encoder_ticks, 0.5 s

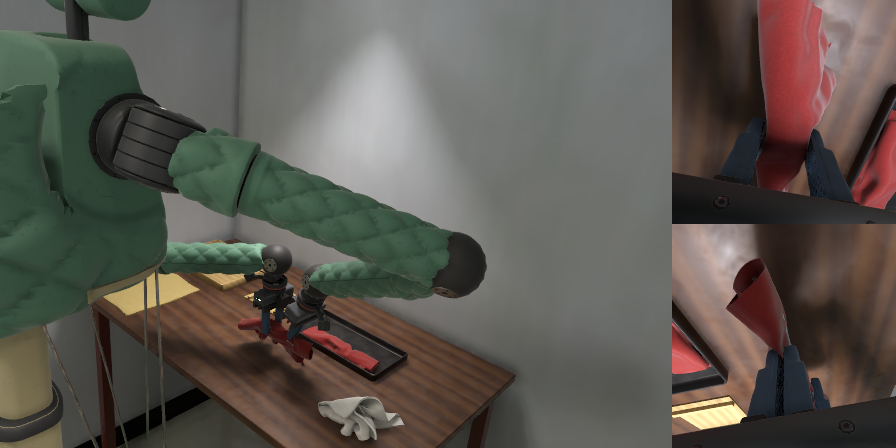R joints 67 51 -112 117 63 -42 -17, 539 -141 112, 0 38 -93, -100 -1 0, 3. L joints 25 19 -61 107 31 -102 -24, 538 -59 97, 0 0 -100, 100 1 0, 36. Torso joints 935. Base. Camera -443 -1088 957, 71 60 -35, 67 -74 9
2814,2623,773,3378,2762,1569,1854,3,2330,2261,1350,3271,2399,890,1774,36,935,0,0,2048

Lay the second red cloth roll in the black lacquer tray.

2833,2656,770,3346,2837,1582,1756,3,2360,2205,1344,3205,2397,893,1770,34,936,0,0,2048
